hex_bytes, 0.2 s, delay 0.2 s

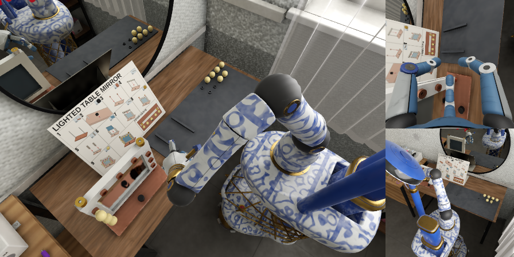R -64 724 325, -14 67 73, 24 74 -63, 40, tips 0 -28 146, 24 14 147, -24 14 147. Base. Camera 905, 0 86 51, 100 0 0

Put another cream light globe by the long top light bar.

8AC671A4A66F9C79F2B79800800800800800800800800800800800800
